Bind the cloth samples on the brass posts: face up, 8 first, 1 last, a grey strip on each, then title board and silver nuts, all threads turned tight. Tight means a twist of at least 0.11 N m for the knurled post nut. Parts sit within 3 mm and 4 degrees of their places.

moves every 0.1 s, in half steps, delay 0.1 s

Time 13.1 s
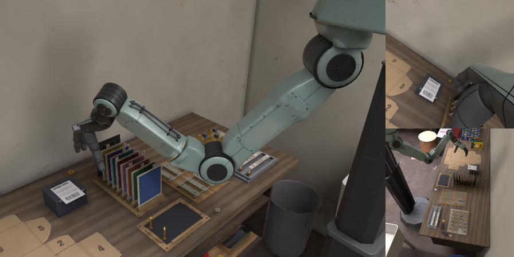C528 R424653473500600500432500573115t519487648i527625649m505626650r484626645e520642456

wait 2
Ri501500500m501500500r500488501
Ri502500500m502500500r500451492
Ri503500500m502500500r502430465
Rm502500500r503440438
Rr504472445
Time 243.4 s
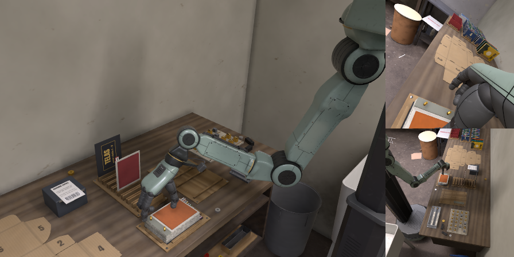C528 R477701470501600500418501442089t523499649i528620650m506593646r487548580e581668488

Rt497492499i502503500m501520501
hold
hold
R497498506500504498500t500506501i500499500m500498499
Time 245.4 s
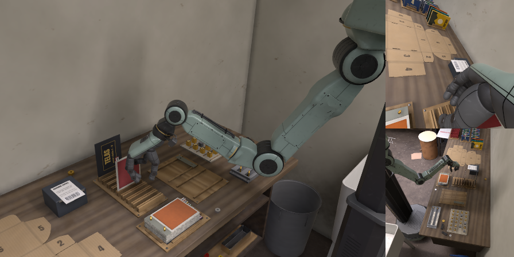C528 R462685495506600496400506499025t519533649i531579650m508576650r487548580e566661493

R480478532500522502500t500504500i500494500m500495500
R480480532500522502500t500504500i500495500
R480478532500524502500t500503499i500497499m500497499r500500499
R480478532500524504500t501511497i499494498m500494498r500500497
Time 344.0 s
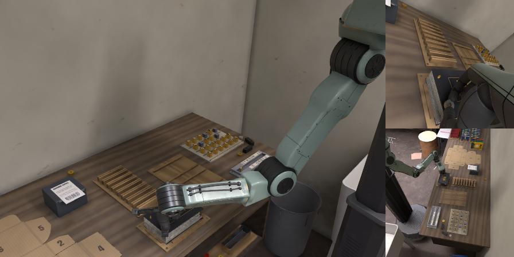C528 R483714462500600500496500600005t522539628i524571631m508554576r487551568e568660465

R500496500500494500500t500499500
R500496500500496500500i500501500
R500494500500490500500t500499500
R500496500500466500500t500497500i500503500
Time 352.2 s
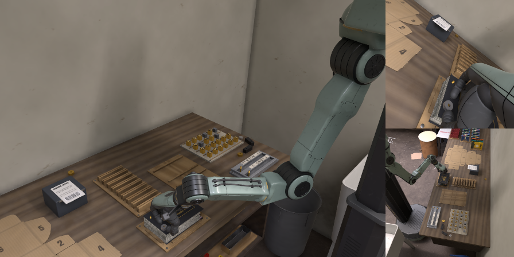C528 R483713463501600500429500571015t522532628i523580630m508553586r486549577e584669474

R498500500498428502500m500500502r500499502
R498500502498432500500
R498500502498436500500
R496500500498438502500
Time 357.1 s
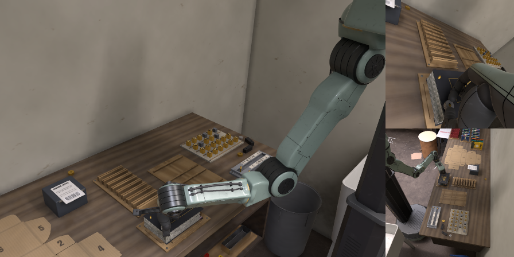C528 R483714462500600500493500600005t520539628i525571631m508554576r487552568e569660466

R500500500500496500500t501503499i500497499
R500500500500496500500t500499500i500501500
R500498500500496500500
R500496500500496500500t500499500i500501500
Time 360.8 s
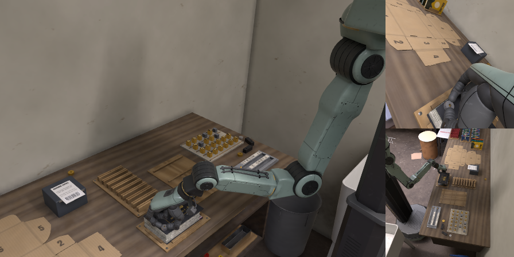C528 R482714463500600500404500529004t520538629i524570631m508552578r487549571e594672481

R502502500500536500500
R502502500500536500500m500502499r500501498
R502502498500538500500
R502502498500538498500
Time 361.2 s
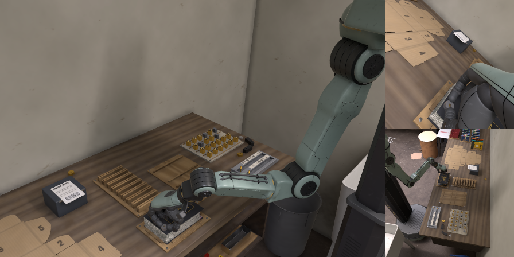C528 R482714463499600500414500551004t519538628i524570630m508553576r487550568e591671478

R502502500500538498500
R502502500500538500500
R502502498500536500500
R504502498500536498500
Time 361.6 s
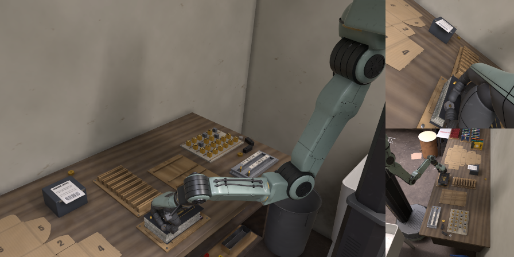C528 R482714462499600500434500575005t517538628i524570630m508554576r487551567e586669474

R504502498500538498500
R506502499500538498500t511518491r500501500
R506502501500538500500
R504502498500540500500
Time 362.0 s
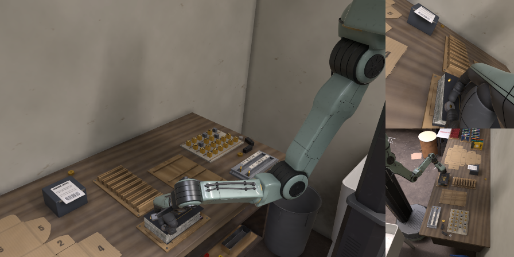C528 R482714462500600500454500589005t515538628i524570631m508554576r487551567e579666471

R498502496500538500500
R497502496500538500500
R495502495500536500500
R495502495500524498500
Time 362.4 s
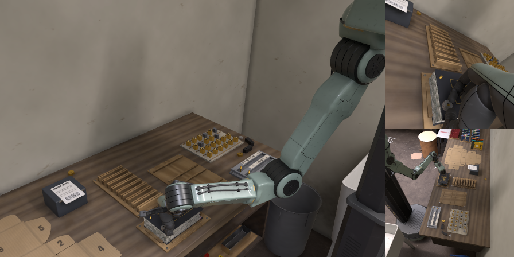C528 R484714462499600500484500599004t518538628i524569630m508554576r487552567e573663467

R494502497
Rt511518490i503485491
hold
Rt509515493i502488494
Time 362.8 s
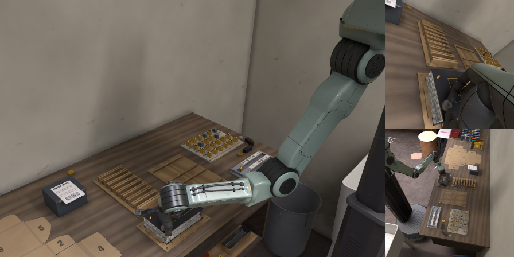C528 R484714462500600500491500600004t517538628i525569630m508554576r487552567e569661466

Rt502506498i499494497
Rt498500500i498500500
Rt498499500
Rt500498500i499501500
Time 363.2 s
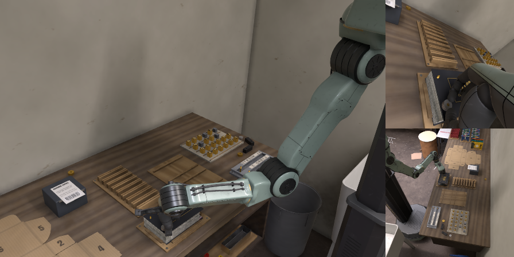C528 R484714462500600501491499600004t517538628i526569630m508554576r487552567e569661466

Ri499501500
Rt501496500i499503500
Rt502493500i498508499m500499503r500499503
Rt503492501i497512499m500499507r500497507
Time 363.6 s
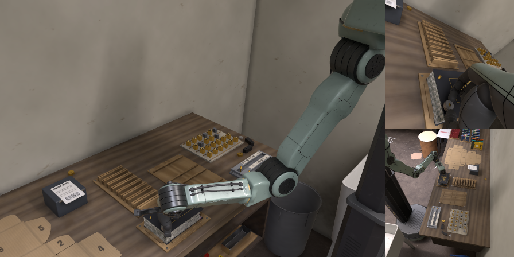C528 R483714462500600500491500600009t517535628i525572630m508554576r487552567e569661466

Rt504497500i498509500r500497508
R500498500t503501500i499503501m500500507r500498508
R500490500500496500500m500500507r500500505
R500480500500490500500i500499500m500499506r500500503
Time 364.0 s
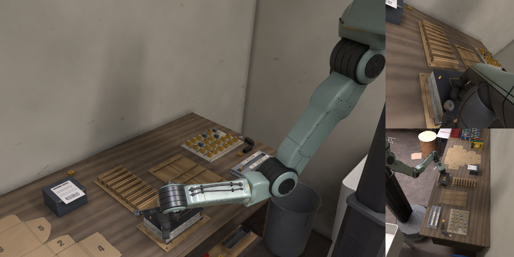C528 R483714462500600500491500600018t521531629i523582630m508553584r487548577e569661466

R502468500500482500500t501501500r500500502
R502456500500476500500
R500458500500478500500
R500470500500482500500
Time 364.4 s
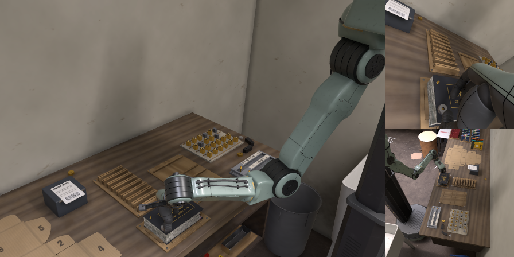C528 R483707462500600500478500598016t522532629i523581630m508552589r487548579e572662467

R498484500
hold
R500500500500500500500
hold
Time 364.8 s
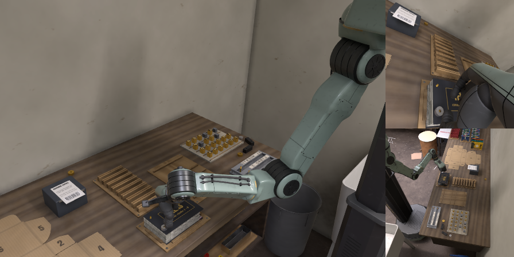C528 R483703462500600500471500596016t522532629i523581630m508552589r487548580e573663467

R502500502
R506500517498498498500
R514502536497496494500
R525504563495492487500
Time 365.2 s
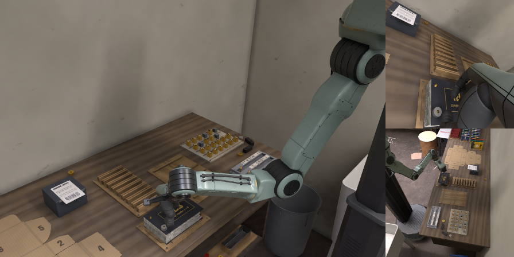C528 R484703464502600499469501595016t522532629i523581630m508552589r487548580e574664468

R536504585494490483500
R541504598492490483500
R542506602492488483500
R542506602492488483500
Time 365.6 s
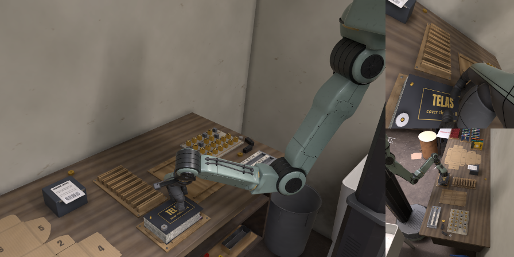C528 R491704480512599495464509593016t522532629i523581630m508552589r487548580e579667477

R540506600492488483500
R540506600490486485500
R540506602490486487500
R542508602490486487500
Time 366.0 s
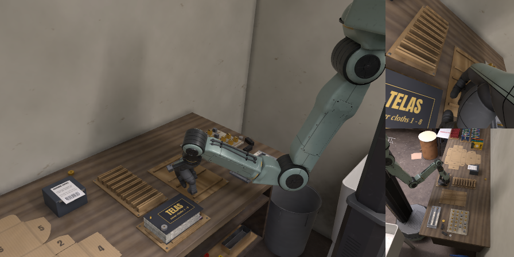C528 R503706505526596488456523587016t522532629i523581630m508552589r487548580e586670486

R542506600489486489500
R542506600489486491500
R542508600489486491500
R542508600487486492500
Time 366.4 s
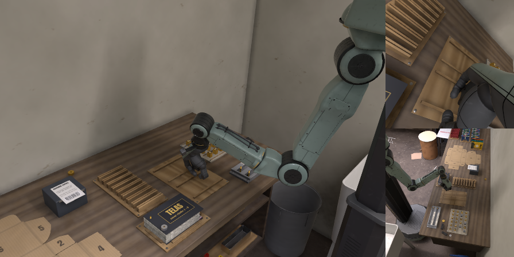C528 R513707526535592482449535579016t522532629i523581630m508552589r487548580e589671493

R542506602487486494500
R544506602488484497500
R544506600488484499500
R542506600488484499500
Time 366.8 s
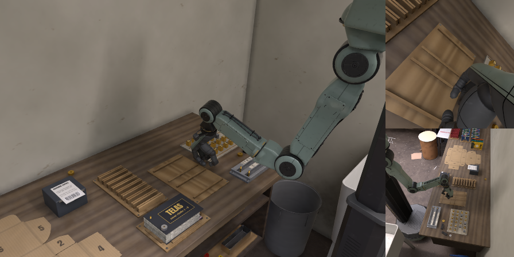C528 R523709548541588477442545568016t522532629i523581630m508552589r487548580e590670501

R542506600488484501500
R544506600488486503500
R544508600489486505500
R544506600489484507500
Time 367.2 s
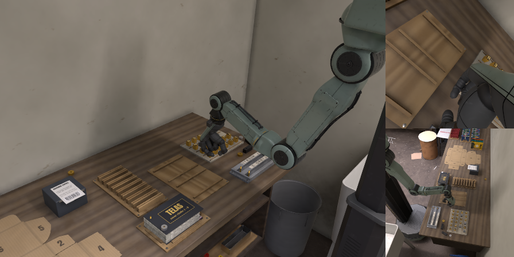C528 R533710570543586472434551555016t522532629i523581630m508552589r487548580e589668512

R544506598491484509500
R544506598492484513500
R546506598492484515500
R546506600494484515500
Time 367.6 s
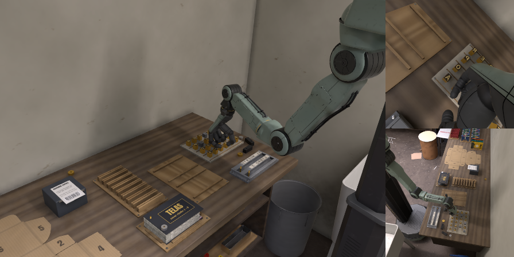C528 R542711589540587471425549544016t522532629i523581630m508552589r487548580e590663526

R546508600498484518500
R546508598502486520500
R549506597503486523500
R549506595509486527500
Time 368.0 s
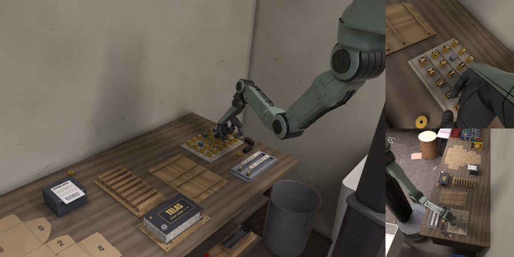C528 R553713614530591473413538532016t522532629i523581630m508552589r487548580e594655542

R547508594514488530500
R546510588522490531500
R543512578528490532500
R530522550523494523500
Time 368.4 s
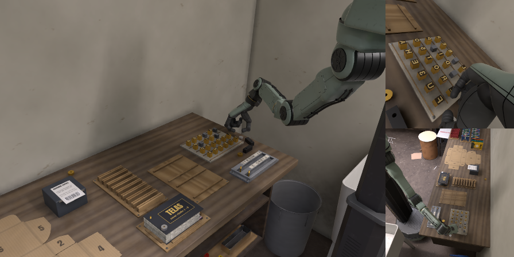C528 R563716634511598486405514526016t522532629i523581630m508552589r487548580e602648554

R513530524515498512500
R505536511511500507500
R503534508511500507500
R503522504
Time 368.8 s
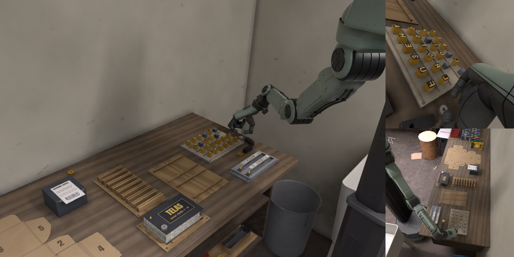C528 R566722641501600498403502525016t522532629i523581630m508552589r487548580e607647556

hold
hold
hold
hold
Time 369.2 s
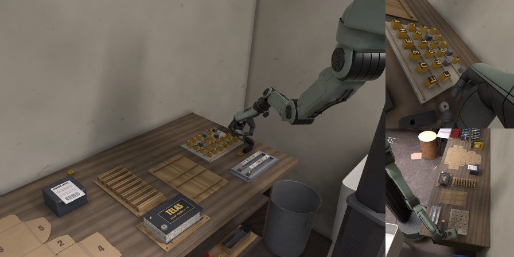C528 R567724641500600500403500525016t522532629i523581630m508552589r487548580e608647556

hold
R498504498500490500500
R498508498500482500500
R498514500500484500500
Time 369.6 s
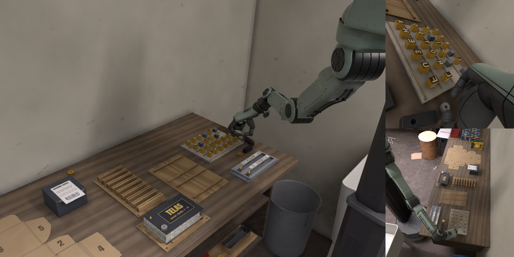C528 R566725641500600500402500520016t522532629i523581630m508552589r487548580e608646557

R498518500500488500500
R498518498
R500516498
hold
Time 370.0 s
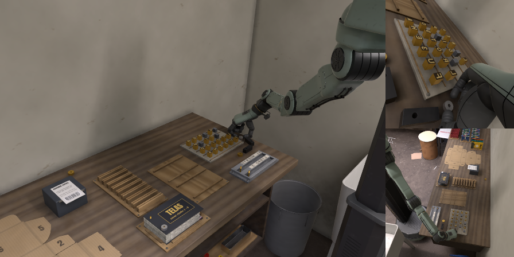C528 R566728641500600500401500513016t522532629i523581630m508552589r487548580e607640562

hold
R498508496500498498500i500500501
R498508496
hold
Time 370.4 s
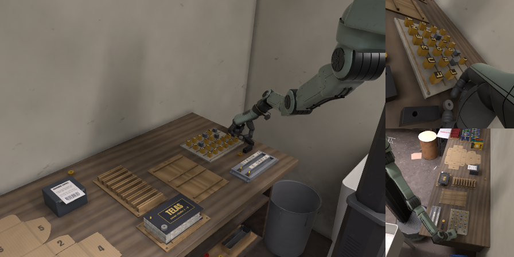C528 R566728641499600500401499513015t522532629i523581630m508552589r487548580e607640563

Rt500501500i500499501
Rt500504500i501495500
hold
Rt500504500i501495500
Ri501496500
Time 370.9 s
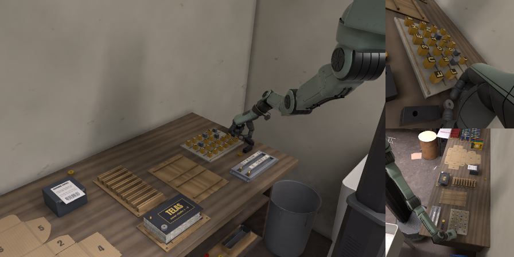C528 R566729641499600500401499513010t522535629i524576630m508552589r487548580e607640563

Ri501496500
Rt500502500i500496501
Rt500503500i500501501
Rt500501499i500499499
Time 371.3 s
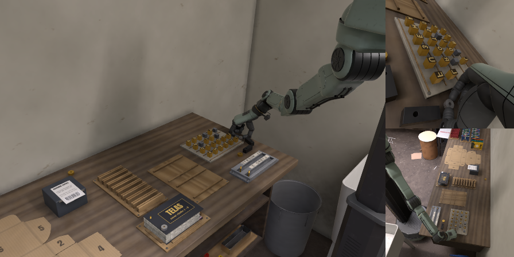C528 R566729641499600500401499513006t522537629i524572630m508552589r487548580e607640563

Rt501503498i501497498m500500497r500500497
Rt501505497i501494497m500500496r500500496
R500498498
R500490498t500506498i501494498m500500496r500500496
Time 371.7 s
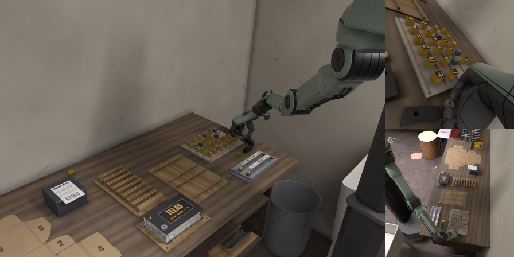C528 R566729641500600500401500513005t523538628i524572629m508552586r487548577e607640563

R498480498m500500496
R498470498t500504499i501496499m500500496r500500497
R495460493500498500500t500502500i500498500m500500496r500501497
R488456480500492500500t500502499i500497499m500500496r500501497
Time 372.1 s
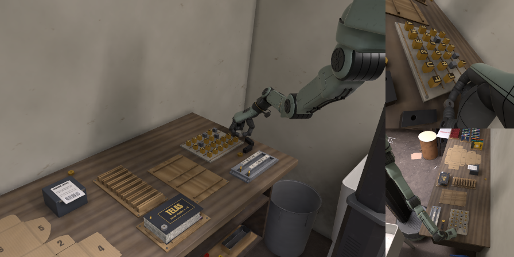C528 R566724640500600500401500513004t522538628i524571630m508552581r487548573e607643560

R474464452500484498500t500503499r500501497
R461478427500476498500t501504498i501495498m500501498r500501498
R450490411498468498500t501505498m500501498r500501498
R447496409498466498500t501506497i501494497m500501498r500501498
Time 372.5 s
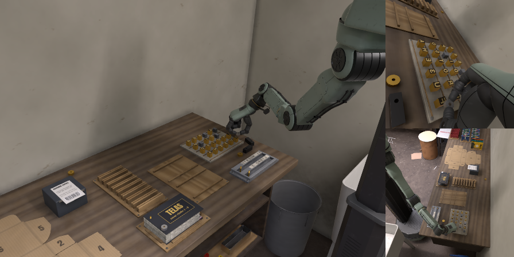C528 R559717629501600501400501499005t522538628i524571630m508553577r487550569e605651551

R447498407498466500500t500507497r500502498
R447498405498466500500
R447496405498466500500t500507498i501493497
R445496405498466500500t501507498
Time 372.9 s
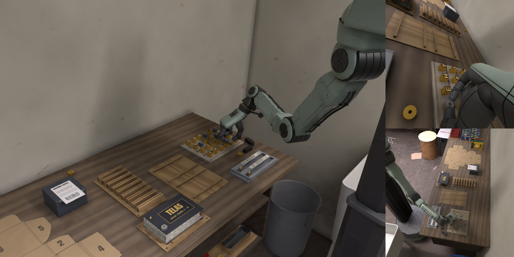C528 R549716611502600501403502476005t522538628i524571630m508554576r487552567e601658540

R445498405498466500500
R447498405498466500500
R447498405498466500500
R447498405498466500500
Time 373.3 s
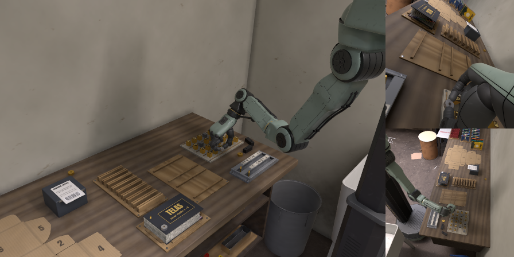C528 R535715588502600502414503450005t522539628i524571630m508554576r487552567e596662531

R447496407500466500500
R447496407498466500500
R447496407498466500500
R447496407498468502500
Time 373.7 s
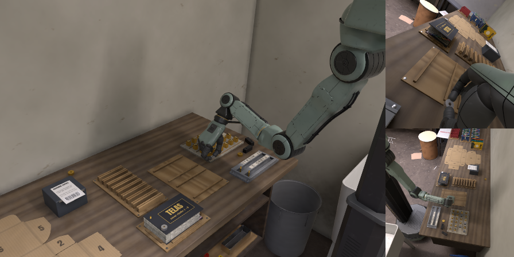C528 R525715570502600503427504431005t522539628i524571630m508554576r487552567e591665523

R449498405498468502500
R449496405498466500500
R447496407498466500500
R447496407498468502500
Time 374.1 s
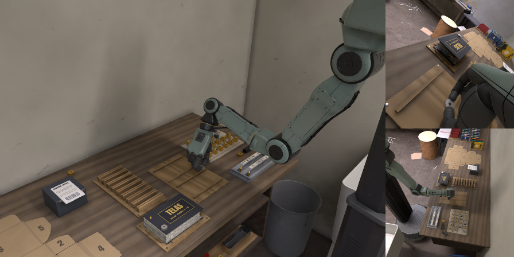C528 R513714549502600503447504415005t522539628i524571630m508554576r487552567e585665517

R447496407498468502500
R447496407498468500500
R449496407498468500500
R449496407498466502500
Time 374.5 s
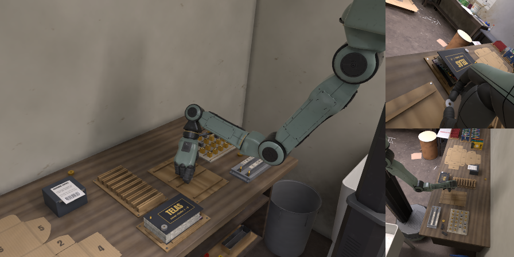C528 R500713526501600503473503404005t522539628i524571630m508554576r487552567e577663512

R447494407498466502500
R449496407498468500500
R449496409496468500500
R447496409496468502500
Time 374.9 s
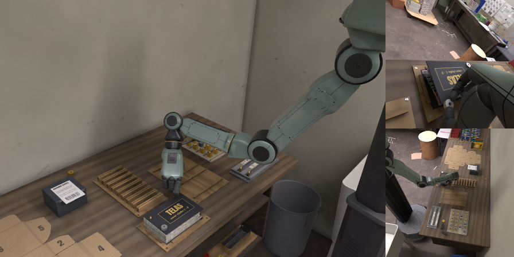C528 R490712508501600503495503400005t522539628i524571630m508554576r487552567e565659506

R447496407498468502500
R451496409498468502500
R456496418498472502500
R459496426498476502500
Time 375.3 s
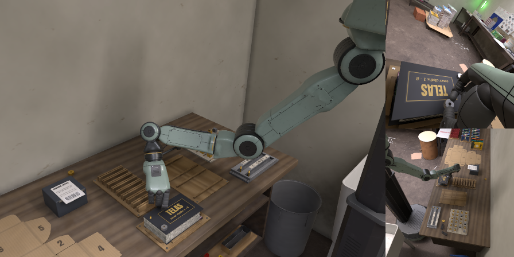C528 R477712486500600501523501403005t522539628i524571630m508554576r487552567e550649500

R465496437498478500500
R472496452498482500500
R482498470498488502500
R492498487
